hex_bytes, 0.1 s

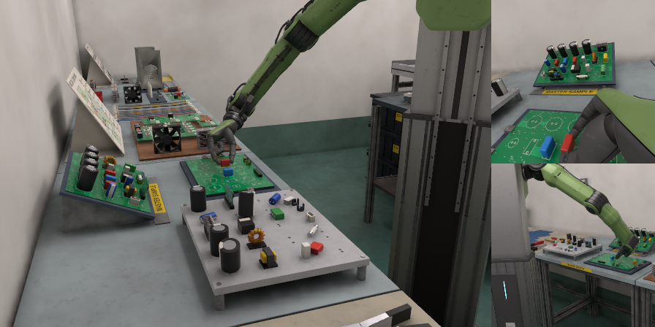R -70 408 1210, 21 71 -67, -95 -2 -32, 11, tips 16 28 124, 15 64 126, 7 45 63, -10 43 56. Base. Camera 414, -1 33 94, 100 2 0

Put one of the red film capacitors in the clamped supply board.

8007FB80B7F07FA803FFF800800800800800800800800800800800800800800800
